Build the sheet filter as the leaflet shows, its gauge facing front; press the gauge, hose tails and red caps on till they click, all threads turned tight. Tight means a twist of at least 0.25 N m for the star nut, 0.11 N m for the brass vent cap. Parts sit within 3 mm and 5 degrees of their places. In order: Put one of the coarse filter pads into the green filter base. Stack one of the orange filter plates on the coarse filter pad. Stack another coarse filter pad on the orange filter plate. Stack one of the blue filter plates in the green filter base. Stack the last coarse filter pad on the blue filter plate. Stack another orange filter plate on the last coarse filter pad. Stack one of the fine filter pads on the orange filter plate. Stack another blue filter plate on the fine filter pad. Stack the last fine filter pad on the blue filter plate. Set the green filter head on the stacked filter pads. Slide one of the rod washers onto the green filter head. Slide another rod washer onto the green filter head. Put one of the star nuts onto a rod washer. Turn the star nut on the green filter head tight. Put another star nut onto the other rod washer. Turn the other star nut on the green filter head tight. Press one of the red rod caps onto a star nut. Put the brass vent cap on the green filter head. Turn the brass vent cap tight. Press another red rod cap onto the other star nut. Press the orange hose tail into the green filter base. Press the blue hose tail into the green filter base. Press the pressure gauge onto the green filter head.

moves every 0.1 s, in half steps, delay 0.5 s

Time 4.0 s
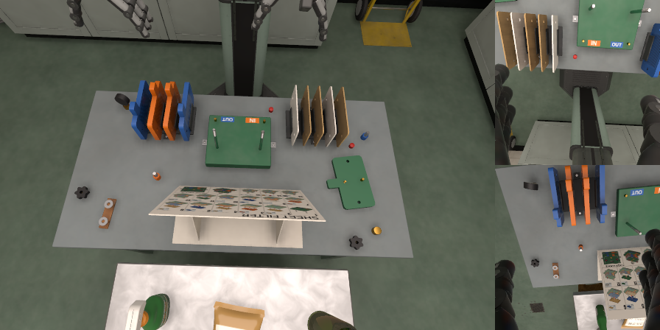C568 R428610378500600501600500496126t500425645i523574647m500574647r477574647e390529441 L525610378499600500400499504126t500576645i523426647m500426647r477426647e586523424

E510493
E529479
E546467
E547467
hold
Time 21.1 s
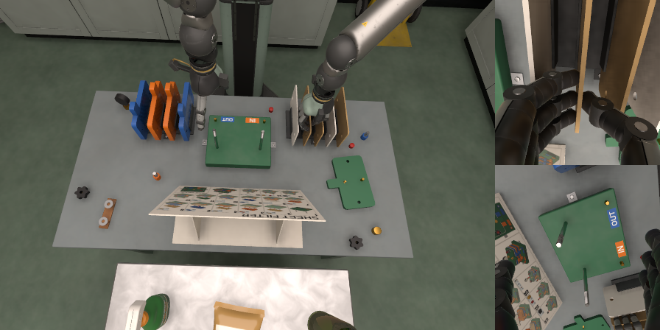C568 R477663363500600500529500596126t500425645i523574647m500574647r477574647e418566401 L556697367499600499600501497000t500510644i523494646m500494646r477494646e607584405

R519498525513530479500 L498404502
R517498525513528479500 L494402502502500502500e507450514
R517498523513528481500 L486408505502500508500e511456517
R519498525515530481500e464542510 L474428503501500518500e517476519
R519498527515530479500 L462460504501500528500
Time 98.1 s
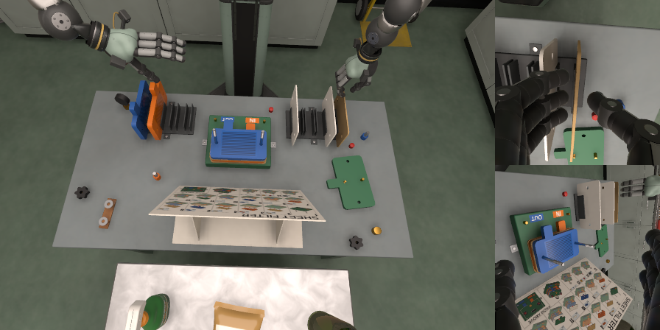C568 R449644379576564509564423497126t500424645i523574647m500574647r477574647e364583443 L589688395499600499600500498019t500520644i523483646m500483646r477483646e638584440

L498500500
hold
hold
hold
L500510502
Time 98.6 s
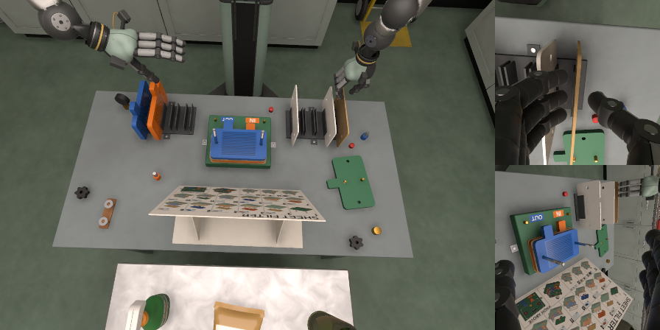C568 R449644379576564509564423497126t500424645i523574647m500574647r477574647e364583443 L589689395500600499600500498020t500520645i523482646m500482646r477482647e638585440

L500524502
L500532502
L498530502
L500516502
hold
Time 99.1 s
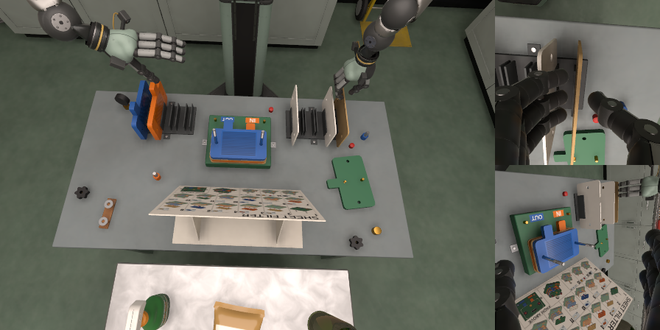C568 R449644379576564509564423497126t500424645i523574647m500574647r477574647e364583443 L589690395500600499600500498020t500520645i523482646m500482646r477482647e638585440

hold
hold
hold
Lt500497500i500503500m500503500r500503500
Lt500495500i500504500m500505500r500505500
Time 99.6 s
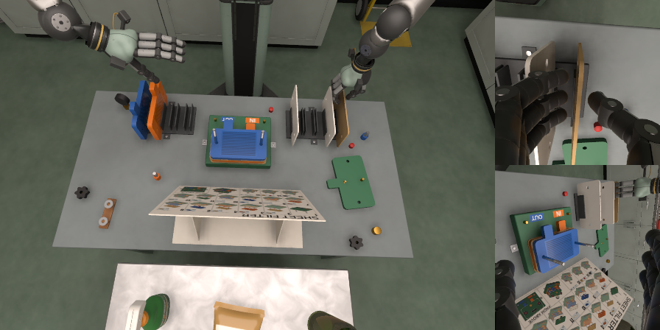C568 R449644378576564509564423497126t500424645i523574647m500574647r477574647e364583443 L589696395500600499600500498020t500520645i523482646m500482646r477482647e637587437

hold
L500500502t500495500i500504500m500505500r500505500
Lt500495500i500504500m500505500r500505500
Lt500495500i500504500m500505500r500505500
Lt500495500i500504500m500505500r500505500
Lt500495500i500504500m500505500r500505500
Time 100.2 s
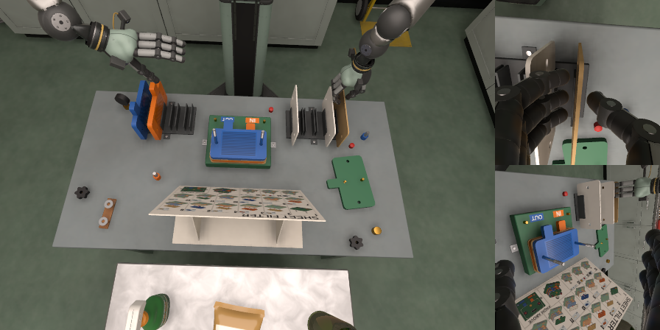C568 R449644379576564509564423497126t500424645i523574647m500574647r477574647e364583443 L589696395500600499600500498016t500518645i523484646m500484647r477484647e637587438

Lt500499500i500504500m500505500r500505500
Lt500501500i500504501m500500499r500500499
Lt500498499i500502500m500502499r500502499
Lt500485493i500505497m500507497r500507497
Lt500473485i500511494m500514494r500514494
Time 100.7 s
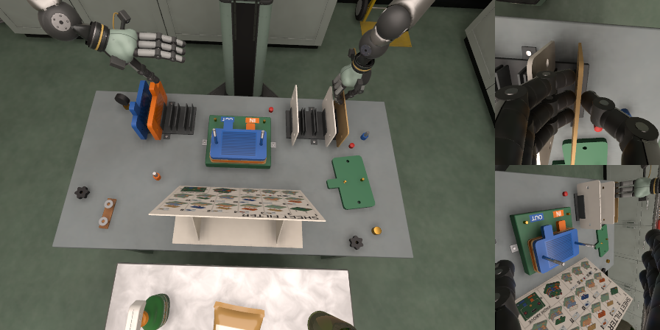C568 R449644379576564509564423497126t500424645i523574647m500574647r477574647e364583443 L589697395500600499600500498003t500512645i523489646m500491647r477491647e637587437

Lt500466478i500517491m500519491r500519491
R512502503498500500500 L500488502
R534510504 L500468502t500469479
R560518505498502500500 L500450502r500519490
R578524506496504500500e515512473 L500442502
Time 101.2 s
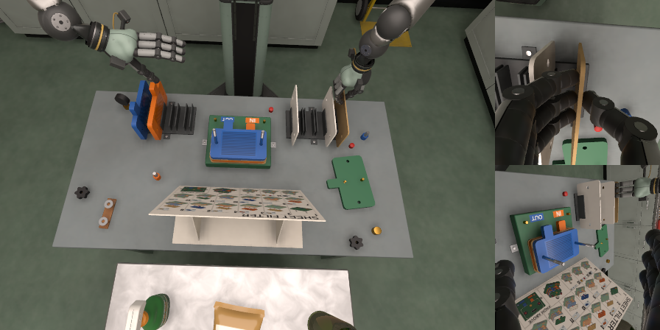C568 R449644379576564509564423497126t500424645i523574647m500574647r477574647e364583443 L589697395500600499600500498000t500511645i523493647m500493647r477493647e637587437

R591528507496504500500e518516463 L500430502
R596530507496504498500e526518459 L502414502
R599530509494504498500 L496404502
R597530509494504498500 L490404503500500502500
R594532507494504498500 L470420504501500512500e500474508
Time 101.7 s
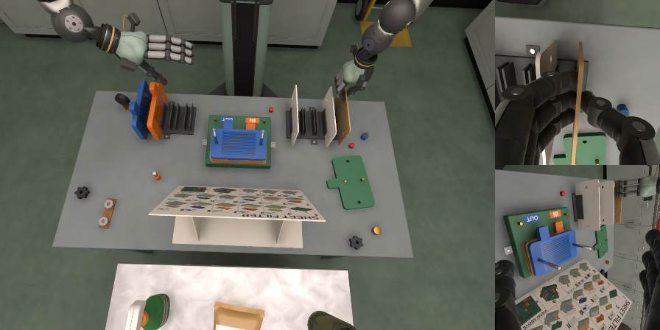C568 R456646379576564508564423497126t500424645i523574647m500574647r477574647e365585441 L589690395500600499600500498000t500509644i523493646m500494647r477494647e638585440

R594530507496504498500 L440450505503500524500e500478504
R586526506496504500500 L418478506504500532500
R568522504496504500500 L410492507502500534500
R542512504 L408496507500500536500
R516504505 L408498509502500538500
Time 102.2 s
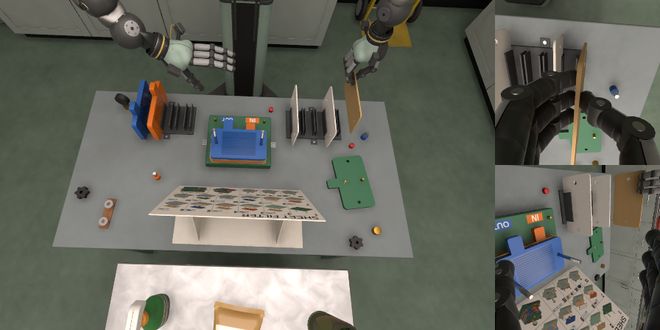C568 R482655381577564504564423498126t500424645i523574647m500574647r477574647e372590430 L588668395499600499600501498000t500508644i523493646m500493647r477494647e640580445

L406496509502500538500
L408496509500500536500
L408498507500500536500
L408498505500500538500
L410500505500500536500
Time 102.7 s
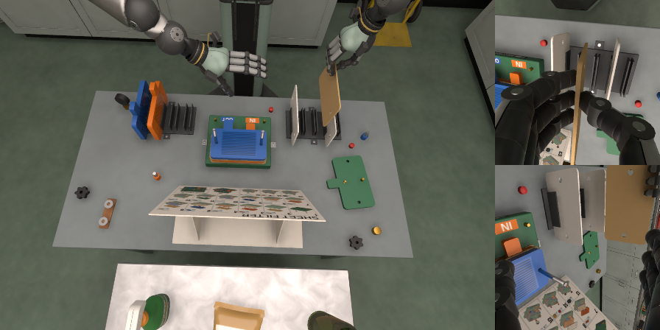C568 R503661382577564500563423498126t500424645i523574647m500574647r477574647e382597419 L567661395472596500596528498000t500508644i523493646m500493647r477494647e640578446

L410500507500500536500
L420498506500500532500e489514475
L434498505501498528500
R498500502 L456500504501498520500
Lt500470481i500518491m500520490
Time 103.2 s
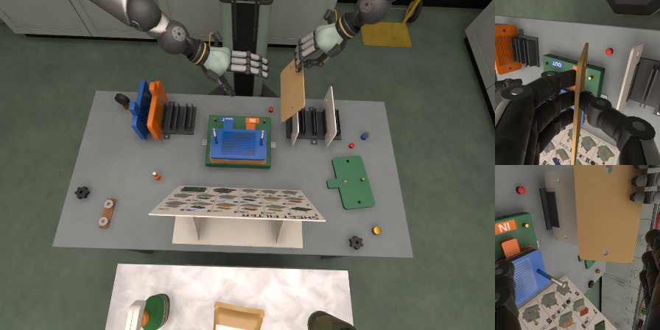C568 R503661382577563499563423499126t500424645i523574647m500574647r477574647e383597419 L542660397442581501581558498000t500508644i523493646m500493647r477494647e640583444

L496500502
hold
hold
hold
hold
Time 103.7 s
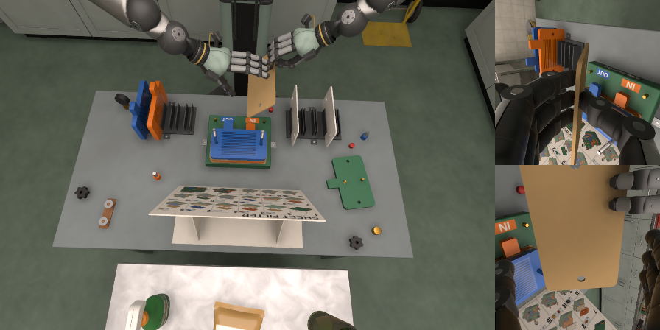C568 R503661382577563499563423499126t500424645i523574647m500574647r477574647e383597419 L522659397423564501564577499000t500508644i523493646m500493647r477494647e637587438

R496498502
hold
R496498502
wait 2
R512508501500500504500
R526518503502500506500
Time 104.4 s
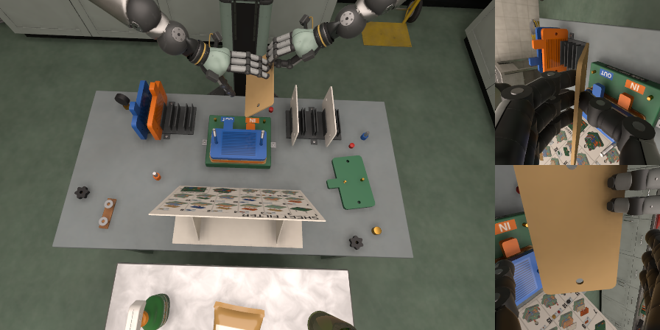C568 R503662382577563499563423499126t500424645i523574647m500574647r477574647e382597419 L522659397422563501563578498000t500508644i523493646m500493647r477494647e637587438

R534522502502500506500 L500498502
R532522502500500506500
R526520501e531504476
R520518503
R510508501
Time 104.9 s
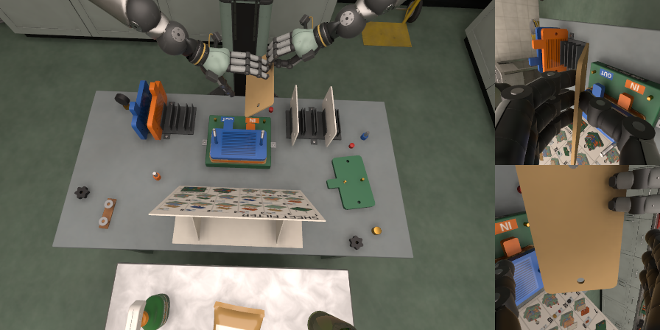C568 R503662382577564500564423498126t500424645i523574647m500574647r477574647e383597418 L522659397422563501563578498000t500508644i523493646m500493647r477494647e637587438

hold
R498498502
hold
Rt500502500i500498500m500498500r500498500
Rt500506500i500495500m500495500r500495500
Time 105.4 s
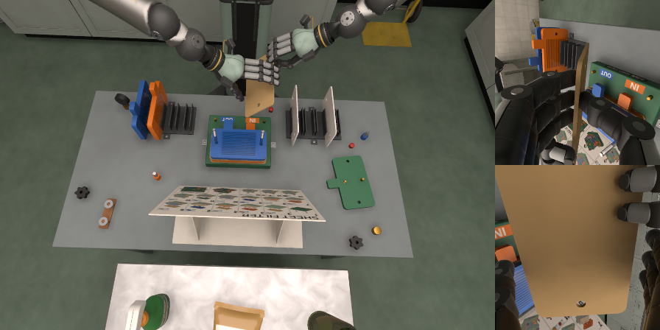C568 R512668382574567500567426498126t500424645i523574647m500574647r477574647e391599412 L522659397422563501563578498000t500508644i523493646m500493647r477494647e637587438

Rt500509500i500492500m500492500r500492500
Rt500510499i500490500m500490499r500490500
Rt500509499i500489500m500490499r500489500
Rt500508499i500496499m500497499r500496499
Rt500498500i500501500m500501500r500501500
Rt500505503i500497501m500497501r500499501
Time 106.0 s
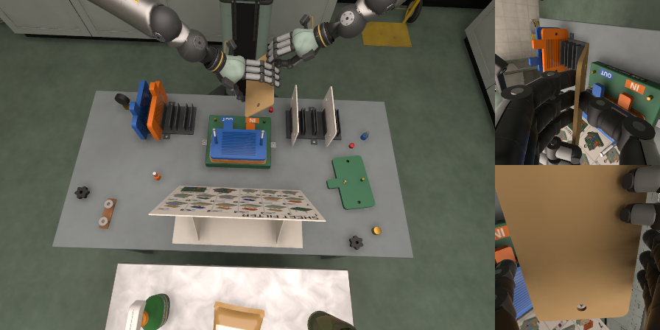C568 R512669382574567500567426498124t500428646i523570647m500570647r477570647e391599412 L522659397422563501563578498000t500508644i523493646m500493647r477494647e637587438

Rt500513504i500491502m500491502r500493502
Rt500520504i500488502m500488502r500489502
Lt500471482i500518490r500520490
Rt500520501i500487501m500487501r500488501
hold
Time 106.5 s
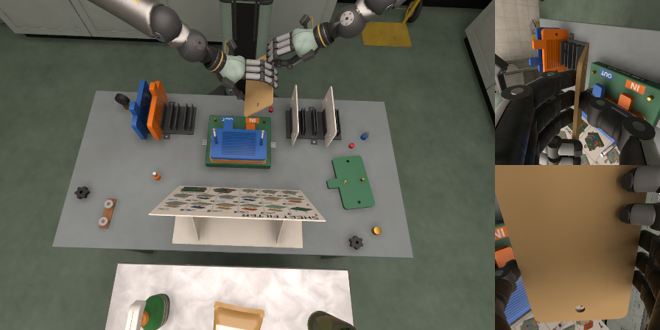C568 R512669382574567500567426498112t500434645i523564646m500564646r477564646e392599412 L522659397422563501563578498000t500508644i523493646m500493647r477494647e637587438

Rt500520502i500487502
R498498502500500500500m500488502
Lt500477487i500514493m500515492r500516492
R498498502500500500500 Lt500492497i500505498m500505498r500505498
Lt500501500i500499500m500499500r500499500
hold
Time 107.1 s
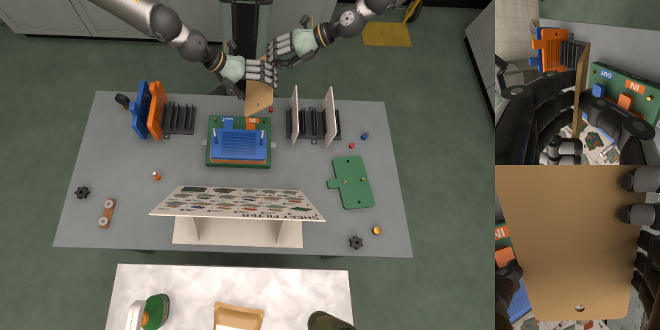C568 R512669382574567500567426498108t500435646i523562646m500561646r477561647e392599412 L522659397422563501563578498000t500508644i523493646m500493647r477493647e637587438

Li500499500r500499500
Lt500500499m500500499
L500496502t500502499i500497499m500497499r500498499
L512484501t500507500i500493500m500492500r500492499
L528470501t500513500i500490500m500488500r500489499
L546464502t500514501i500488501m500488500r500487500
R500498502498498500500 L560468501t500513500i500488500m500488500r500488500
R496498494494486506500 L570482498t500512500i500488500m500489500r500488500
R493496482489472513500 L572494498t500512500i500488500m500488500r500488500
R491494472483460517500 L562498499t500513500i500488500m500488500r500488500
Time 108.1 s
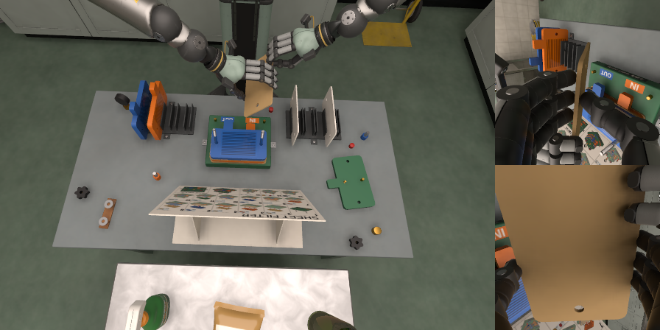C568 R512669382574567500567426497108t500435646i523561647m500561647r477560647e392599412 L523658397422563501563578498006t500512644i523489646m500489646r477489647e638587439

R488494471481456519500 L546500500t500513500i500487500m500488500r500488500
R488494471481456521500 L524500501t500513500i500487500m500488500r500488500
R489492473481456521500 Lt500513500i500487500m500488500r500488500
R487494473481454521500e570440468 Lt500513500i500488500m500488500r500488500
R487496473481456521500e575442474 Lt500513500i500488500m500488500r500488500
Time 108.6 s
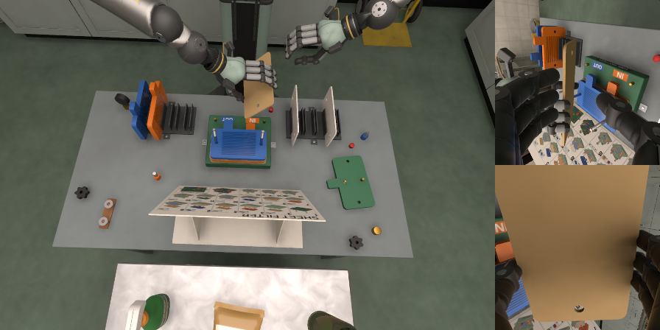C568 R511669380571571505570429508108t500435646i523561647m500561647r477560647e395596410 L540652397422563500563578498041t500530645i523472646m500472647r477471647e643586454

R491498472481456521500e577450478 Lt500513500i500488500m500488500r500488500
R491500474481456521500e579458482 Lt500513500i500488500m500488500r500488500
R489504475481456519500e579460488 Lt500513500i500488500m500488500r500488500
R489508473481456519500 Lt500512500i500488499m500488499r500488499
R489512473479456521500 Lt500512500i500489500m500488500r500488500
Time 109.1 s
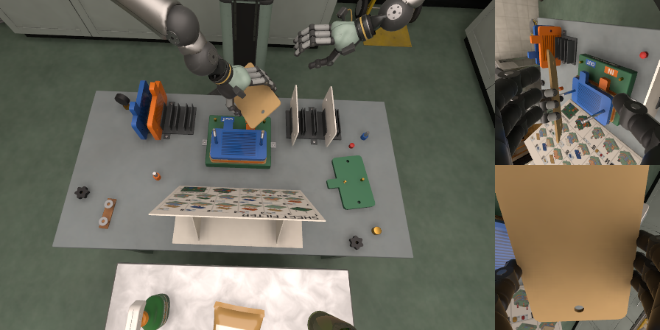C568 R508668372552584517569447550108t500435646i523561647m500561647r477560647e410582401 L546652397422563501563578498075t500548645i523454647m500454647r477454647e644587459

R489514475479456521500 Lt500510500i500490500m500490500r500490500
R489518477481458519500 Lm500494500
R489520477481458519500 Lr500498500
R489520479483462517500
R491522484487470515500
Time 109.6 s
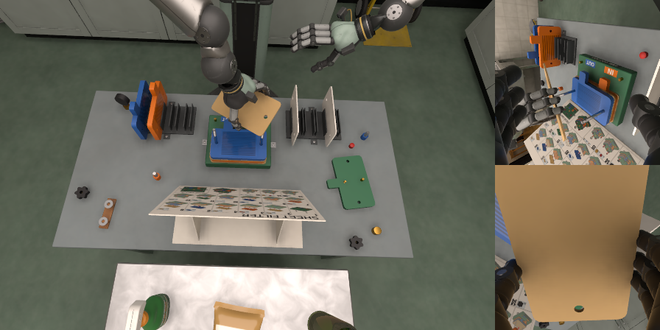C568 R505670364528594518548470583108t500435646i523561647m500561647r477560647e431570397 L546652397422563501563578498111t500565645i523436647m500436647r477436647e644587458

R493528488489478511500t500522502r500491501e530526496
R494530494492486506500e514536493
R494520500496494504500e508526496
Re510510499
R498498502
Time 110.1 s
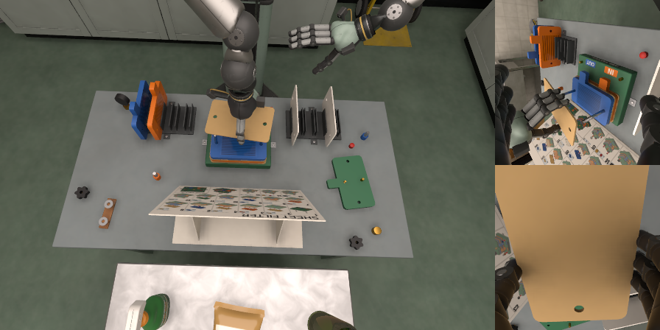C568 R502676356506600508514492599108t500435646i523561647m500561647r477560647e448566398 L546652397422563501563578498126t500575645i523426647m500426647r477426647e644587458

hold
hold
hold
hold
L496498502
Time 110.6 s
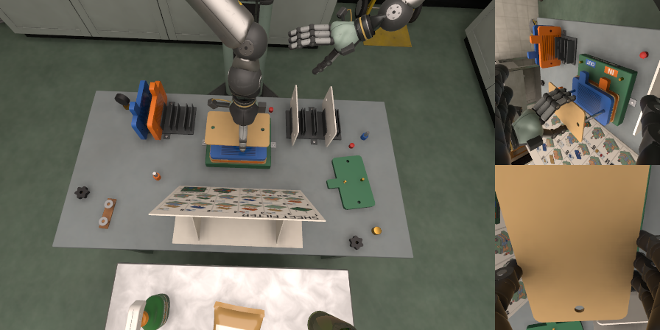C568 R501682354499600502502498600108t500435645i523562647m500561647r477561647e452571397 L546652396422563501563578498126t500576645i523426647m500426647r477426647e644587458

hold
hold
hold
R500502504498498502500
R502504504498496502500e514512499
R500506504498498502500e508518498
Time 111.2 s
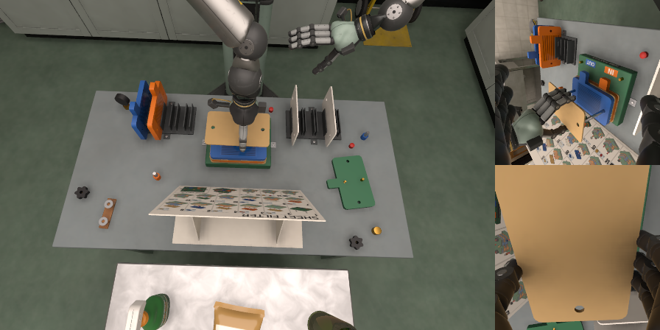C568 R501681354499600502502498600108t500435645i523562647m500561647r477561647e452571397 L546652397422563501563578498126t500576645i523426647m500426647r477426647e644587458

R498506502e502524496
R496508502e504516498
R498508504e508510500
R498510504
R500508504
R498504502
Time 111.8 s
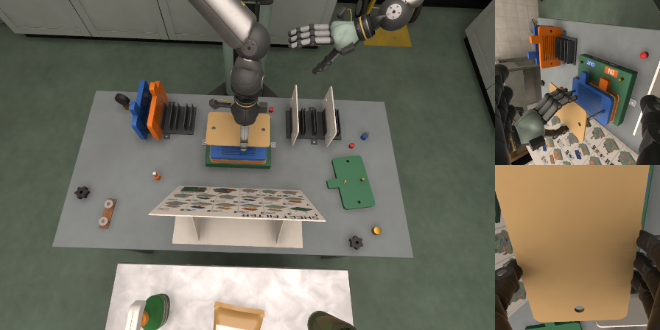C568 R502682354498600501501499600108t500435645i523562647m500561647r477561647e453572397 L546652397422563501563578498126t500576645i523426647m500426647r477426647e644587458

hold
hold
hold
R498500502
R498510504
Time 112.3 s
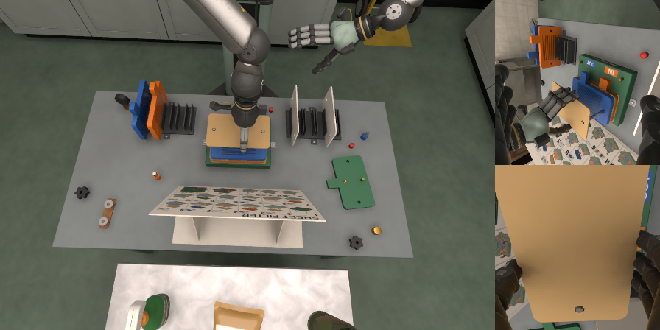C568 R501685354498600501501499600108t500435645i523562647m500561647r477561647e453575396 L546652397422563501563578498126t500576645i523426647m500426647r477426647e644587458

R498550504e512546497
R498586502e516582495
R498586502e514586501
R496566502500500500500e514568503
R496538504
R498518504
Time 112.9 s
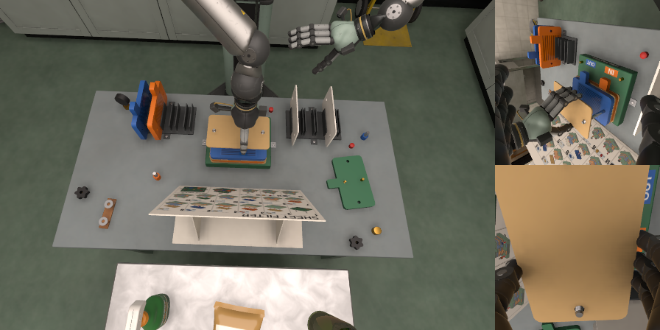C568 R502688354498600501501499600108t500435645i523562647m500561647r477561647e453576396 L546652397422563501563578498126t500576645i523426647m500426647r477426647e644587458

R498506504
hold
hold
hold
Rt500511502i500494501m500494501r500495501
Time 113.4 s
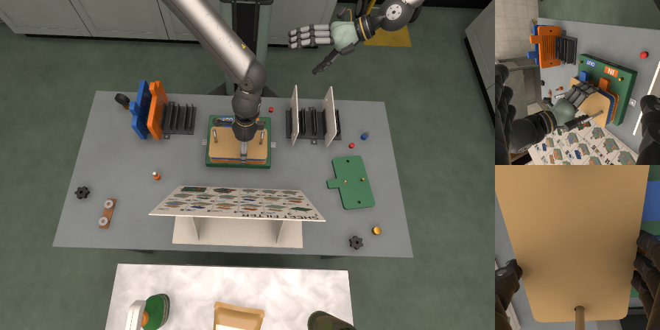C568 R502706354498600501500499600108t500435645i523562647m500561647r477561647e456593396 L546652396422563501563578498126t500576645i523426647m500426647r477426647e644587458

Rt500499500i500500501m500500501r500499500
Ri500501500m500501500r500501500
hold
Rt500500501i500501500m500501500r500501500
Ri500501500m500501500r500501500
Rt500496500i500505500m500505500r500506500
